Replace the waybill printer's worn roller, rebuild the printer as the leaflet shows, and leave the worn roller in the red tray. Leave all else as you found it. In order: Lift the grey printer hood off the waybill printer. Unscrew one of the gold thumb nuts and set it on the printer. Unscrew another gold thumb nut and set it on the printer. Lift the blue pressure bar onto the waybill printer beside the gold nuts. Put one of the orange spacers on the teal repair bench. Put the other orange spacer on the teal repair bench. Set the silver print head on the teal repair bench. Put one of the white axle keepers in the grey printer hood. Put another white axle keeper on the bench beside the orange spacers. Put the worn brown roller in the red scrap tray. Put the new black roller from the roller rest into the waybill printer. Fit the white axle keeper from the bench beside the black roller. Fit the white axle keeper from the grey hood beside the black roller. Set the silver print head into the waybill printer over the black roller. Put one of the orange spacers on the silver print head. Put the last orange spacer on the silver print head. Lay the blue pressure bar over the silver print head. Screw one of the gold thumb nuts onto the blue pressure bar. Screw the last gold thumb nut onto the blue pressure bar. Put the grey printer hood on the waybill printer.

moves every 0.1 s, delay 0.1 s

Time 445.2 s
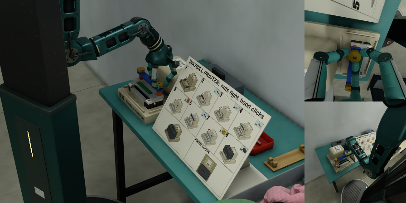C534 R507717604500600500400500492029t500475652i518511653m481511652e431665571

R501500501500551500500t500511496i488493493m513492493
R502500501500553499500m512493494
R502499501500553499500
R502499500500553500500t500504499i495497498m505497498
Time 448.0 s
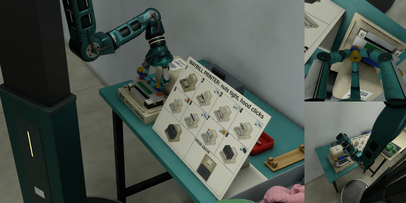C534 R507717604501600501454500589025t500480652i518510652m482511652e446666580

R499500501500464501500t500498500i501501500m499501500
R499500500500450500500t500498500i502501500m498501500
R499500499500447499500
R500500500500447499500
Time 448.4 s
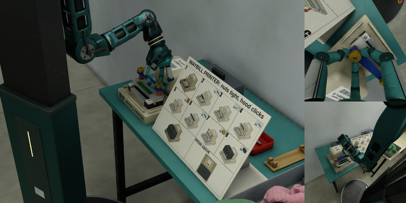C534 R507717604499600500428499569029t500477652i520511653m480511652e442666577

R501500500500448500500t500499500i496498500m503498500
R501500500501450500500
R500499500501459499500
R500499500501493498500t500501500i498499499m501500500
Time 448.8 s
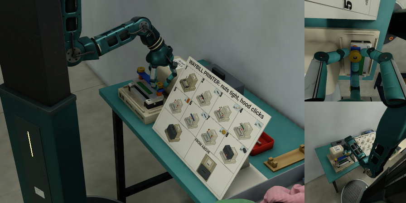C534 R507717604499600500400499490028t500475652i519511653m482511652e432665572

R500500500500528499500t500505498i493496496m505497497
R500500500500546500500t500509497i489493494m510494495
R501500501500552500500t500510496i487492493m512493494
R501500501500553500500
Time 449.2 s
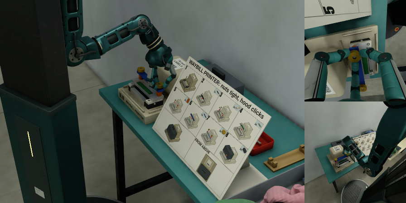C534 R506718604500600500405500531024t500478651i517510652m483510652e434665572

R501499501500553500500t500507497i489494495m510494495
R501499501500553500500t500503499i496497498m504498498
R501499501499550500500t500499500i501500500m499500500
R501499500499518501500t500499500i501501500m499501500
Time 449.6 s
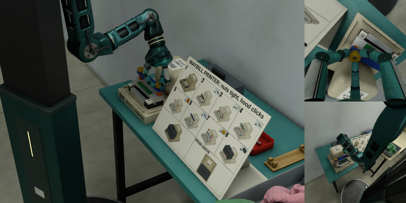C534 R507718604501600501455500589025t500478651i517510652m482510652e444666579

R501499500499476501500t500498500i501501500m499501500
R500499500500454500500
R499500499500448500500
R499500499500448500500t500501500
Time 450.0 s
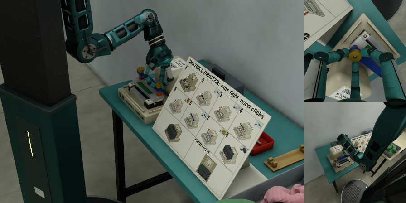C534 R507717604500600500433500575029t500476652i519511652m481511652e443666578

R500500499500448500500t500500501i501500500m500500501
R500500500500449499500t500503501m503498501
R500500500501452499500t500499500i500500501m501500500
R500500499501478499500t500504499i493496498m505497498
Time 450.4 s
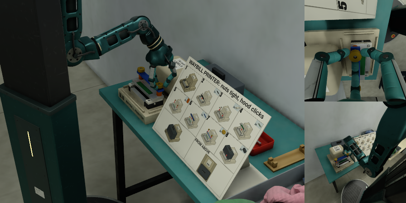C534 R507717604500600499400500496028t500477652i520511652m482511653e433665572

R500500499500517500500t500507497i488493495m510494495
R500501500500541501500t500510496i485491492m513492493
R501500501500550500500i488493493
R501500500500552499500i488493494
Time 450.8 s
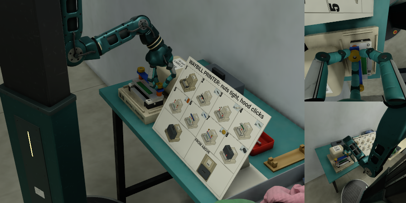C534 R506717604499600500401499514024t500479652i517510652m483510652e434665572

R501500500500553500500
R501499500500553500500t500505498i493496497m506496497
R501499500499553501500t500501500i499500500m501500500
R501499500499533501500t500499500i501500500m499500500
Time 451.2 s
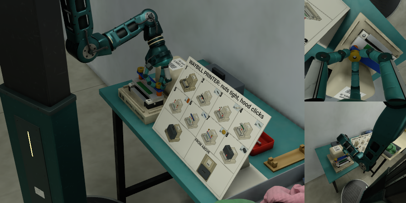C534 R507717604501600501449500586024t500479651i517510652m483510652e443666578

R500500499499491501500t500498500i501501500m499501500
R499500499500460501500t500498500i501500500m499501500
R499500499500449500500i500500499
R499500499500447500500
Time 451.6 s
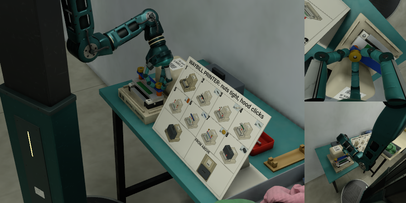C534 R507717604500600500440500580028t500476652i520511653m482510652e444666579

R499500500500447500500
R500500500500449500500t500504501i497498501
R500500500501451500500
R501500500501458499500t500504500i501501500
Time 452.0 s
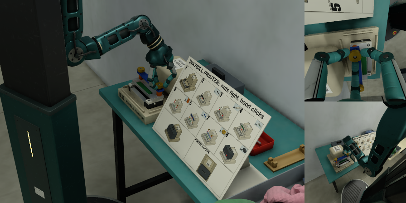C534 R507717604499600499401499513029t500477652i519511652m481511652e434665572

R501500500501477499500t500503498i496498497m504498498
R500499500500493499500t500506497i490494495m509495496
Rt500506497i488493494m511494495
Rt500505497i490494495m509495496
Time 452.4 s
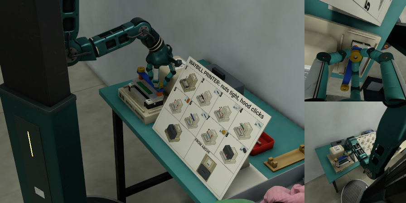C534 R507717604500600500403500474025t500480652i518511652m482510652e430665571

hold
Rt500504498
hold
Ri491495496m508496497
Rm508496497
Rm509496496
Rm509496496
Rm509496496
R499499500500514500500m509496496
R499499500500533501500m509496496
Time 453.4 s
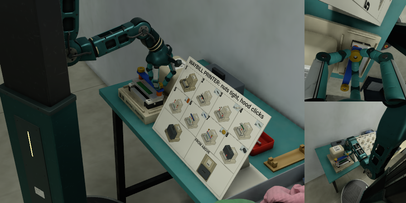C534 R507717604500600500403500477024t500480651i518510652m482510652e430665571

R500499500500545501500m509497496
R500499500500550500500t500506498i490494495m510496496
R499499500500552499500t500507497i488493494m511495495
R499499500500553500500t500508496i487493493m512494494
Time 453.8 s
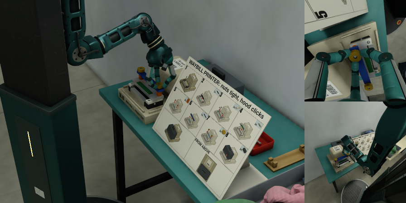C534 R507717604500600500406500535024t500479652i518510652m483510652e436666573

R499499500500553500500t500504498i494496497m506497497
R499499500500552501500t500499500i501500500m501500500
R499498500499528501500i501501500m499500500
R499499500499486501500t500498500i502501500m499501500
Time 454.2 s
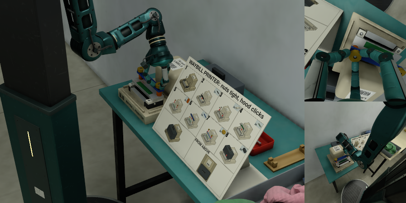C534 R507717604501600501465500594026t500478652i518511652m482510652e446666581

R499500500500457500500m498501500
R499499499500448500500t500499500i501501500
R499499499500447500500
R500500500500447500500
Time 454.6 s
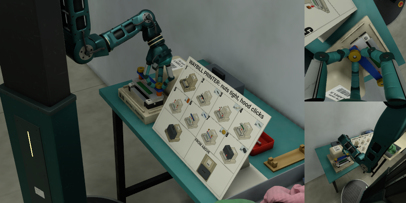C534 R506717604499600500418500557030t500476652i520511652m480511652e441666576

R501500500501449499500t500499500i497498500m504498500
R501500500501451499500
R500500500501467499500
R500500500501504499500t500501500i498499499m502499499
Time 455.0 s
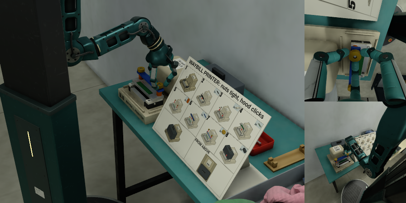C534 R507717604500600500401499487028t500475652i519511652m482510653e432665571

R500500500500536500500t500506498i493496496m507496496
R501500501500549500500t500510497i488493494m512493494
R502500501500552499500t500510496i488493494m512493493
R501499500500553499500
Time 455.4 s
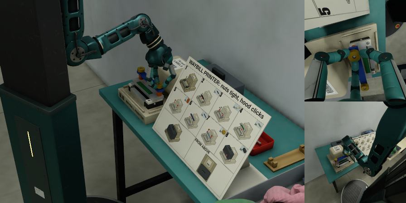C534 R506717604500600500407499536023t500478651i516510651m484509651e435665572

R501499500500553500500t500506498i493496497m508495496
R502499500499553501500t500502499i498499499m502499499
R501499499499543501500t500499500i501500500m499500500
R501499499499505500500t500499500i501501500m499501500
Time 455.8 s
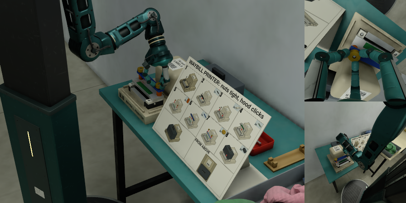C534 R507717604500600500459500591025t500477652i517510651m483510652e445666580

R500499499500467500500t500498500i501501500
R499500499500451500500t500499500
R499500499500448500500
R500500499500448500500
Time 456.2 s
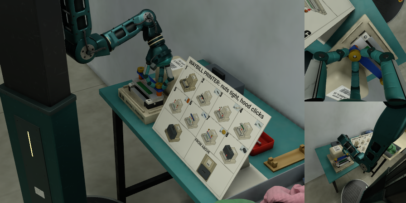C534 R507717604500600500422500563028t500475652i519511652m482510652e442666577

R500500499500448500500t500502501i499499501m499501501
R500500500500450499500t500503501i498499501
R500500500501456499500t500504501i502501501
R500500499501489499500t500501499i498499499m502499499
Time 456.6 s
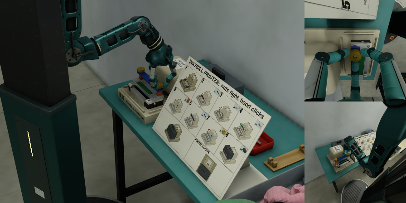C534 R507717604500600499400500492028t500477653i519511653m481511653e432665571

R500500500500526500500t500505498i493496497m508496497
R500500500500545500500t500507496i489494495m511494495
R500500500500551500500t500508496
R500500500500552500500t500509496i489494495m510494495
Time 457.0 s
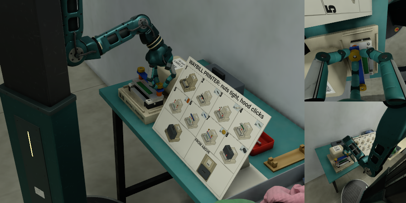C534 R507717604500600500402500520025t500478652i517510652m483510652e434665572

R500499500500552500500i490494495
R500499500500553500500t500504499i495497498m504497498
R500499500499551501500t500499500i501500500m499500500
R500499500499520501500t500499500i501501500
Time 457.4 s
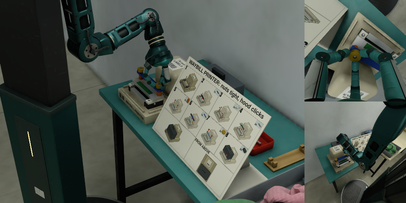C534 R507717604501600501454500589025t500478652i517510652m483510652e444666579

R500499500500478501500t500498500i502501500m499501500
R499500500500454500500t500498500m499501500
R499500499500448500500t500499500
R499500499500447500500
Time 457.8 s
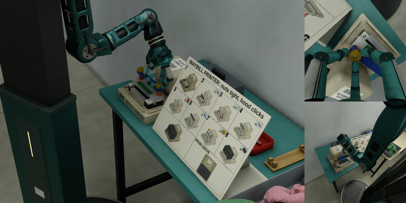C534 R507717604500600500428500569029t500475652i519511652m481511652e443666578

R500500500500447499500
R500500500501449499500t500504500i497498500m503498500
R500499500501451499500
R501499500501463499500t500504500
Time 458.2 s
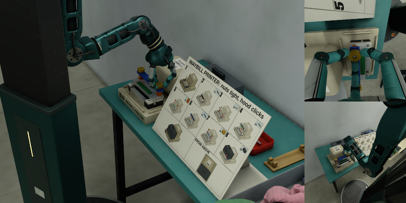C534 R506717604499600499400499498027t500477652i519511652m482510652e433665572

R501499500501483499500t500502499i498499499
Rt500506497i492495496m507496496
Rt500509496i488493494m512493494
Rt500507497i490494495m509495495
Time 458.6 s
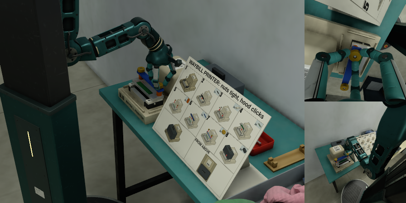C534 R507717604500600500403500474025t500478652i518510652m483510652e430665571

hold
R500499500500503499500t500508496i488493494m511494494
R500500501500519500500t500516492i479488487m521488487
R500500501500537501500t500523487i471483479m529484479
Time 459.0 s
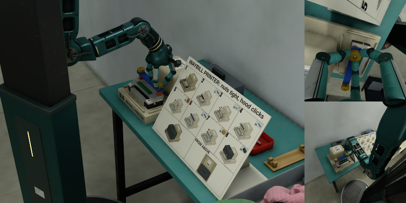C534 R507717604500600500402500480024t500479652i517510652m483510652e430665571

R500499501500548500500t500524487i469482478m531483478
R500499501500551500500t500527485i466481474m534481474
R500499501500552500500t500529482i464479470m537479469
R500499501500553500500t500526484i467481474m534481473
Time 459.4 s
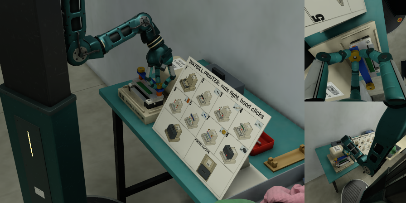C534 R507717604500600501412499548022t500481651i516509651m483510651e436666573

R500499501499553500500t500511495i485491492m516491492
R500498501499551500500t500499500i500500501m500500501
R501498501499518500500t500499500i501501500m499500500
R500499499499476501500t500499500i502501500m498501500
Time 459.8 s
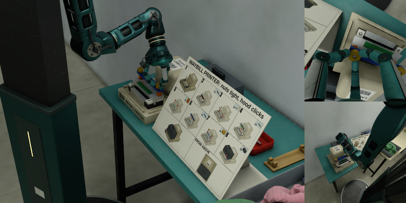C534 R507717604501600500465500594025t500478652i517510652m483510652e447665581

R499500499500454501500
R499500499500449500500
R500500500500448500500
R500500500500448500500t500498501i500500501m499501501
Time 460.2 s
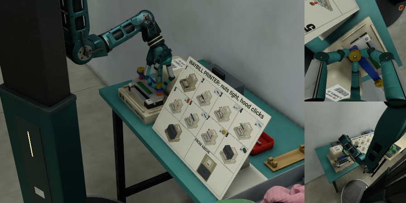C534 R507717604500600500414500551028t500477652i519511652m481511652e440666576

R500500500500450500500i497498501
R500500500501452499500t500508497i489494495m511493495
R500500499501465499500t500522489i473484482m528484482
R501499499501485499500t500532480i462478467m537478468
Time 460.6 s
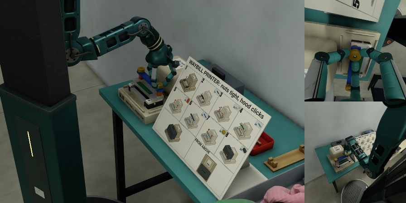C534 R506717604499600499401499487027t500477652i518510653m482510652e431665571

R501499500500509500500t500531480i463478467m536479468
R501499500500532500500t500530481i463479468m535480469
R501499499500545500500t500528483i464479470m533481472
R500498499500550500500i464479471m533481474
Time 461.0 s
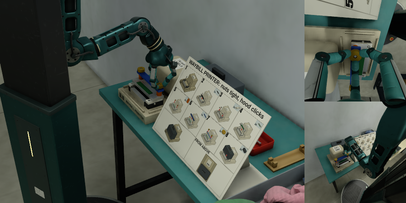C534 R507718604500600500400500505021t500480650i517510651m485509650e432665571

R500498499499553500500t500529482i463479468m534480471
R499499499500554500500
R498499499500554500500
R500498502500554500500
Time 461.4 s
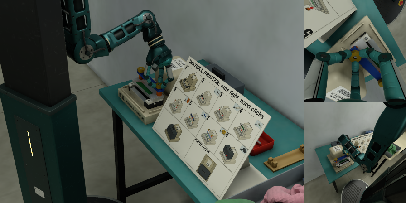C534 R506717604500600501432499573021t500481650i516509650m483510650e441666576

R501499500499544500500i465480471m536480470
R500503498499523501500
hold
R501504498500503501500
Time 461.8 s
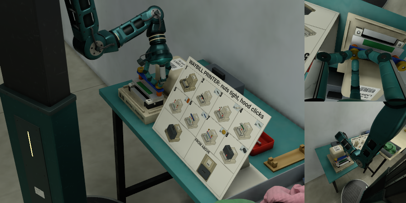C534 R507716605501600500473500596015t500484649i513508649m487507649e449665582

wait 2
Rt500523486i469482475m531482475
Rt500512494i482490488m518490488
Rt500497501i501500500m499500500
Rt500490504i509505503m491505503
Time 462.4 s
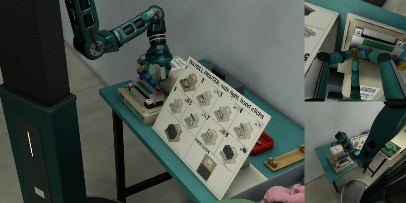C534 R507716605501600500474500597015t500484649i513508649m487508649e449665582

Rt500489504i511506503m489506503
R500504498t500487505i512507504m488507504
Rt500485505i507504502m494503501
Rt500483506i501501501m499500501
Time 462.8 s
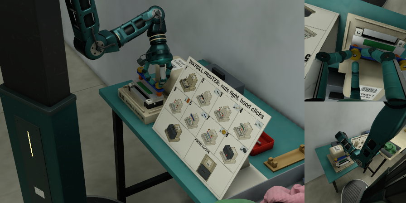C534 R507716604501600500476501597030t500483649i523513652m478513652e449665583

Rt500495502i498499500m501499500
Rt500503499
Rt500506499
Rt500505499
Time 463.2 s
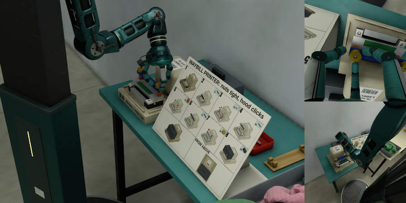C534 R507717604501600500476500597041t500468654i524514653m476514653e449665582

Rt500502499
hold
hold
R500501501
hold
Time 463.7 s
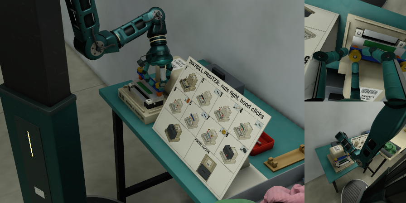C534 R507717604501600500476500597037t500473652i523513653m477514653e449665582

hold
hold
R501500500500491500500
R501499500500484500500
R499494499500488500500
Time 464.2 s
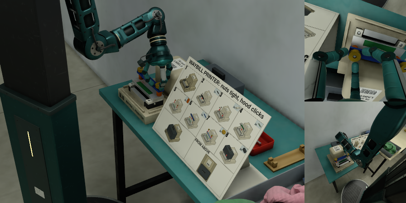C534 R507717604501600500471500596037t500473652i523513653m477514653e449665582

R499487500t500497500i503501500m498501500
R499475500503499494500t500496500i503502500m497502500
R501463501505499488500t500497500
R506456503505498487500
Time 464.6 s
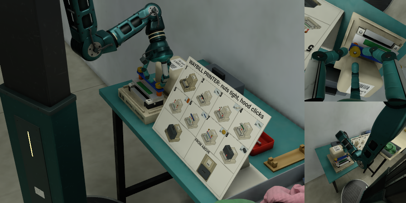C534 R507711604504600502460500592041t500471652i525514653m475514653e446666580

R515456506504496488500
R528464512501492495500
R540474519497489503500
R547486522493488511500
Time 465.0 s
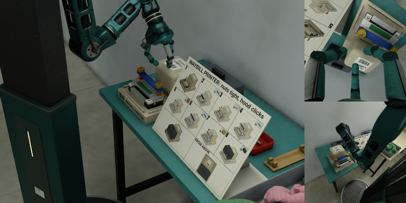C534 R514693607519598508454502589044t500470652i526515653m474515653e448665582

R550494523491487516500
R549499522494486511500
R547503521498486503500
R545507520501486500500
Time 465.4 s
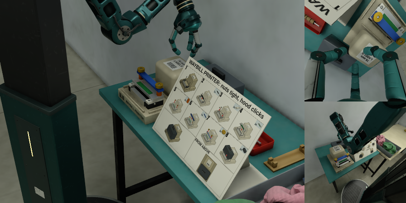C534 R535689617500600500437500578044t500470652i526515653m474515653e473657597

R545510520501487499500
R545514521501487498500
R545518521501487498500
R539523518501489499500
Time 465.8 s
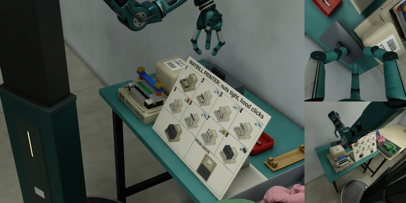C534 R555693625499600499422500563044t500470652i526515653m474515653e486648604

R531524515501491499500
R517521509501495498500
R506516504501498498500
R500509501
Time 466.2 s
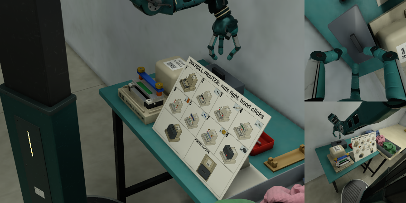C534 R568703631499600499415499552044t500470652i526515653m474515653e497637609

hold
hold
hold
R500503500
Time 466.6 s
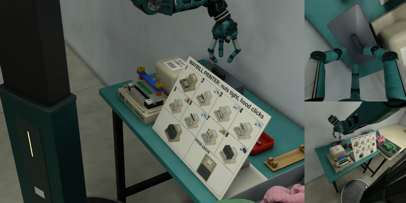C534 R568705632500600500414500552044t500470652i526515653m474515653e497637609

R500510500e500509500
R500517500e500518500
R500521500e500522500
R500519501e499522500
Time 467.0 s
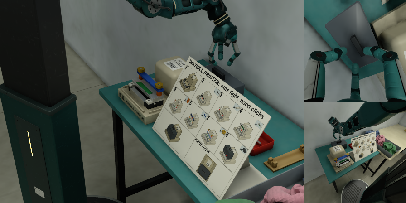C534 R568709632500600500414500552044t500470652i526515653m474515653e497640608

R500513501e499516500
hold
hold
hold
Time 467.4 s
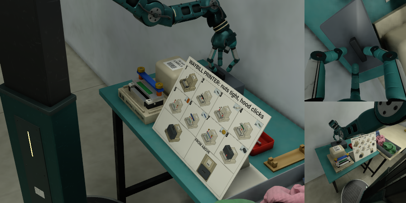C534 R569715632500600500414500552044t500470652i526515653m474515653e497647609

hold
hold
R500507500
R500513500t500502500i497498500m503498500
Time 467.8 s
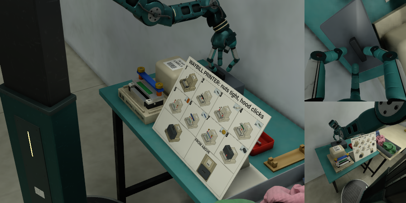C534 R568715632500600500414500552044t500470652i526515653m474515653e497647609

R500514500t500505500i495497500m505497500
R500513500
R500508500500499500500t500505500i495497500m505497500
Rt500505500i495497500m505497500
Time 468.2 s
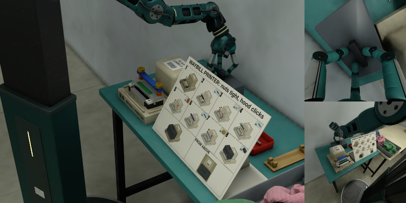C534 R568721632500600500414500552036t500474652i522513653m477513653e498645609

Rt500505500i499500499m505497499
Rt500505500m505497499
Rt500505500m505497499
Rt500505500m504498500
